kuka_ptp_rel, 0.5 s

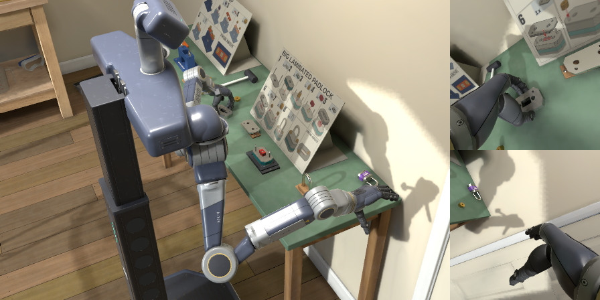R joints 101 43 -79 106 56 -45 -41, 496 -433 183, 50 -29 -82, 84 39 37, 96, tips 15 -12 123, 21 106 124, 4 106 125, -13 107 122, -28 104 102. L joints -14 18 71 97 9 -76 -46, 413 439 17, 0 0 -100, -97 -26 0, 42, tips 15 -18 124, 24 -75 125, 6 -75 125, -10 -40 60, -21 -39 54. Torso joints 660. Base. Camera -298 -1254 1346, 30 71 -64, 90 -42 -5

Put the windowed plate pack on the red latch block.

R: PTP_REL {A1 0.23, A2 -0.03, A3 -0.07, A4 0.06, A5 0.19, A6 0.01, A7 -0.19}
L: PTP_REL {A1 -9.12, A2 -2.07, A3 1.48, A4 9.25, A5 -1.37, A6 -5.57, A7 6.99}
L: GRIP(27.5)
L: SET_ring({ring_x 0.1, ring_y -0.5, ring_z -1.2})
L: SET_little({little_x -0.5, little_y -1.2, little_z -2.3})
